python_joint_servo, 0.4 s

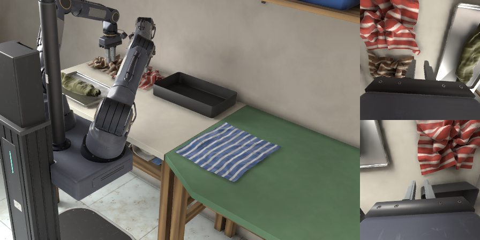R joints -34 76 10 28 -26 90 -50, 573 144 104, 0 0 -100, 100 0 0, 22. L joints 14 36 6 71 -24 71 -91, 553 349 105, 0 0 -100, -100 -1 0, 21. Torso joints 417. Base. Camera -837 -1174 919, 69 53 -49, 63 -77 7
right.servo_j([-0.589, 1.319, 0.177, 0.483, -0.446, 1.566, -0.866])
right.gripper.move(0.022)
left.servo_j([0.236, 0.629, 0.096, 1.235, -0.422, 1.243, -1.597])
left.gripper.move(0.021)
torso.move(0.417)
base.move(0.000, 0.000, 0.000)

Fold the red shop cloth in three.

right.servo_j([-0.586, 1.332, 0.176, 0.478, -0.448, 1.558, -0.878])
left.servo_j([0.229, 0.642, 0.074, 1.230, -0.409, 1.231, -1.504])
